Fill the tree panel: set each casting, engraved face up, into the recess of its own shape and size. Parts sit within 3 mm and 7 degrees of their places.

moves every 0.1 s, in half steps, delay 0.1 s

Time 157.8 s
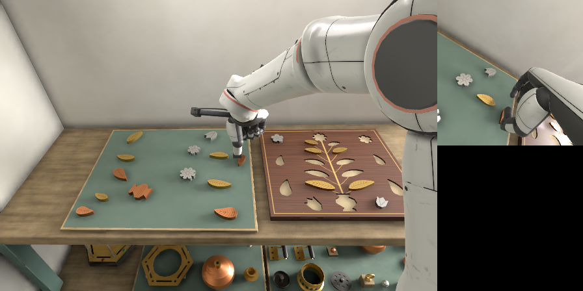C540 R503639413500600500514500599016t524540655i524594657m509561605r486557594l470555585e539521299

R439512496500494503500
R458514497500496503500
R474514500501496502500
R490510497
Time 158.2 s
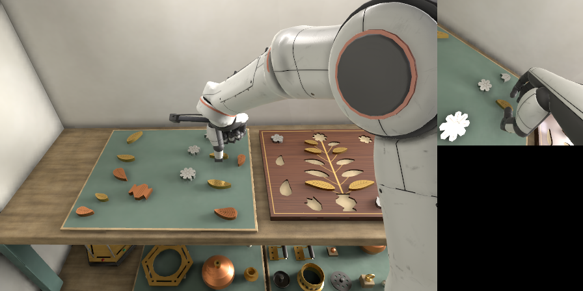C540 R492643413500600500510500600016t524540655i524594657m509561605r486557594l470555585e535523302

hold
hold
hold
hold
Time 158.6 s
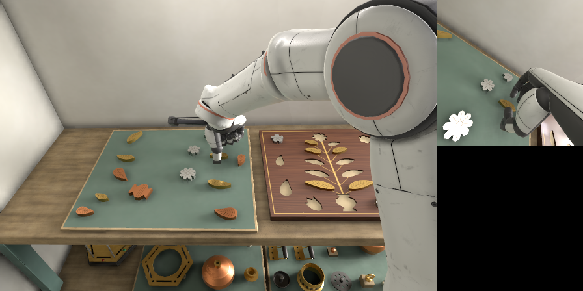C540 R492643413499600500510500600016t524540655i524594657m509561605r486557594l470555585e535523302

R502508499t500505500i500495500
R500518497500500503500
R500516497i501495500
Ri501494500
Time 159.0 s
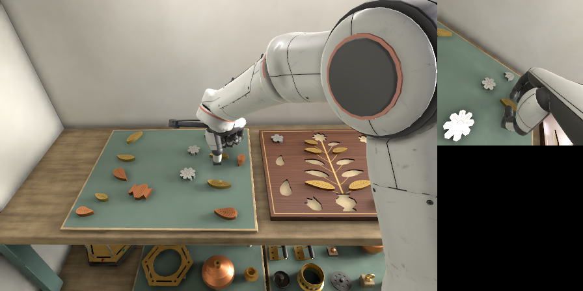C540 R492646413498600500510500600009t524545655i525590657m509561605r486557594l470555585e534524303

Rt500501500i501494500
Rt500502500i500494500
Rt500503500i500494500
Rt500504499i500494499
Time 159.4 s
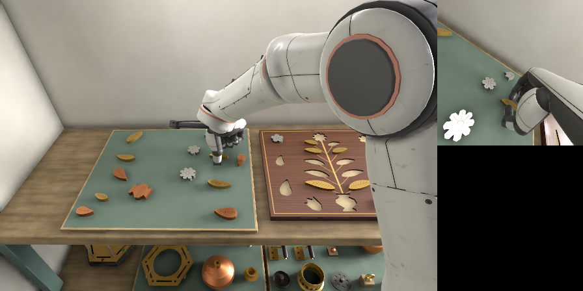C540 R492646413498600500510500600005t524546655i525584658m509561605r486557594l470555585e534524303

Rt501501498i501497498
Rt501506497i501494496m500500497r500500496l500501497
Rt501510495i502491494m500500495l501500496
R502496499i502490495r500500496l501501496
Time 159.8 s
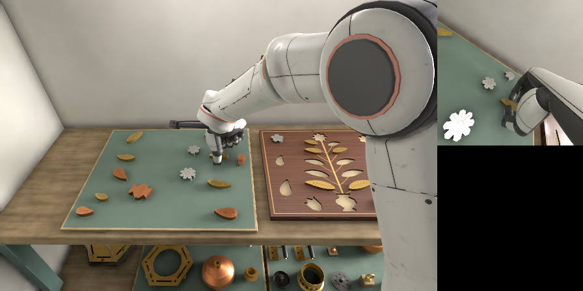C540 R492646413498600500510500600005t524546655i526583657m509562602r486557591l470556582e534524303

R502492499t501512495i502489495m500500495r500500496l501501496
R502484499m500500496r500500496
R502474499m500500496r500501496l500501497
R502470499m500500496r500501496l500501497
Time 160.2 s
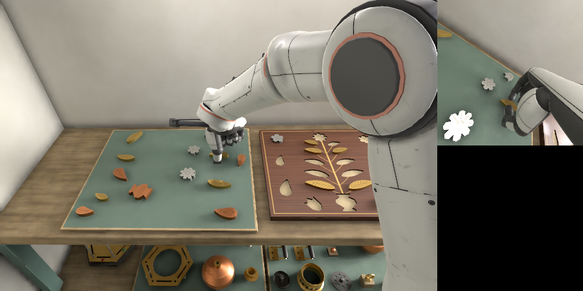C540 R492644413498600500510500600005t524546655i526583657m509562596r486557586l470557578e535523302

R502478499m500500496r499501496l500501497
Rm500500496r499501496l500501497
Rm500501497l500501497
Rm500501497r500502498l500501498
